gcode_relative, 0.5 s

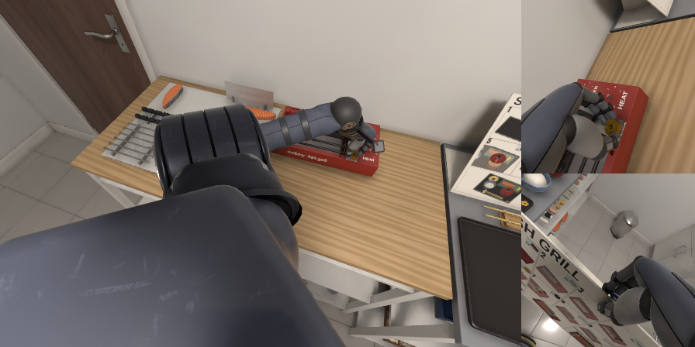R 416 -375 334, -16 14 -98, 73 -65 -21, 0, tips 16 39 125, 22 53 125, 4 50 126, -13 48 122, -27 50 109. L 481 414 85, -1 1 -100, -97 -22 1, 18, tips 15 -31 124, 24 -64 125, 6 -63 124, -10 -40 58, -21 -40 53. Base. Head 73 56. Camera 71 68 646, 17 53 -83, 95 -30 0

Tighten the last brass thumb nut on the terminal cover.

T1 G91 G1 X0.1 Y0.3 Z0.2
T2 G91 G1 X-0.7 Y-0.3 Z0.2 A-0.4 B0.1 C-52.3 S3.2
T2 M100 (ring) 0.1 -1.0 -1.1
T2 M100 (little) -0.5 -1.3 -1.7
